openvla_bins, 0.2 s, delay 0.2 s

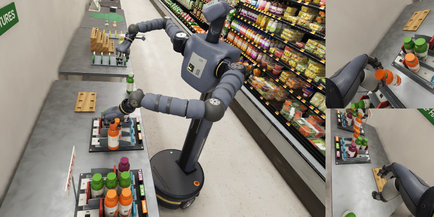R -269 -323 1387, -16 80 59, -52 44 -73, 51, tips 15 14 124, 24 79 126, 6 79 126, -10 40 66, -21 39 60. L -236 82 971, -16 80 58, 96 26 -8, 31, tips 14 -24 124, 24 -69 125, 6 -71 125, -10 -42 56, -22 -42 51. Base. Camera 921, 16 -79 -59

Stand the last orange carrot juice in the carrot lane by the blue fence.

128 128 128 128 128 128 134 128 128 128 128 128 128 128 128 128 128 128 128 128 128 128 141 111 138 124 152 144 42 128 128 128 128 128 128 128 128 128 128 128 128 128 128 128 128 128 128
